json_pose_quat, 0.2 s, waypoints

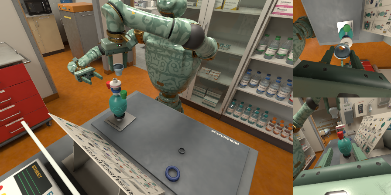R 556 -168 209, 1 100 0, 100 -1 0, 60. L 545 26 345, -5 -13 -99, 95 -32 -1, 49. Base. Camera 925 489 625, -62 -49 -61, -63 77 2
{"right": {"position": [0.556, -0.168, 0.209], "rotation": [0.497, -0.504, -0.497, -0.501], "gripper": 0.060}, "left": {"position": [0.545, 0.026, 0.345], "rotation": [0.037, 0.810, 0.582, -0.060], "gripper": 0.049}, "base": [0.000, 0.000, 0.000]}

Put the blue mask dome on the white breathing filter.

{"right": {"rotation": [0.497, -0.505, -0.496, -0.502]}, "left": {"position": [0.559, 0.011, 0.344], "rotation": [0.044, 0.810, 0.581, -0.059], "gripper": 0.046}}
